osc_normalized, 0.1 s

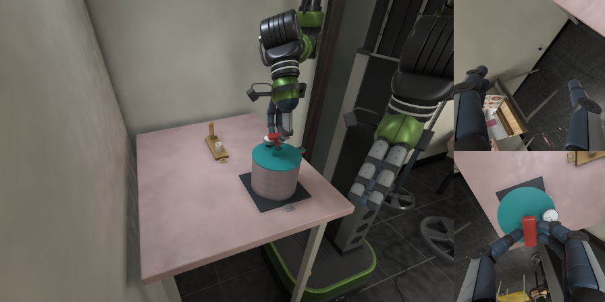R 366 108 182, -2 -7 -100, -21 -98 7, 21, tips 0 -18 143, 12 20 146, -12 19 146. L 355 365 203, 59 31 -74, -64 -38 -67, 126, tips 0 75 145, 12 -74 147, -12 -74 147. Camera 648 542 486, -25 -78 -57, -94 33 -3

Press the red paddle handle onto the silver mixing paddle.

[-0.001, 0.000, 0.038, 0.000, 0.000, 0.000, 0.58, 0.000, 0.000, 0.000, 0.000, 0.007, 0.002, 0.000, 0.007, 0.002, 0.000, 0.000, 0.000, 0.000, 0.000, 0.000, -1.00, 0.000, 0.000, 0.000, 0.000, 0.000, 0.000, 0.000, 0.000, 0.000]
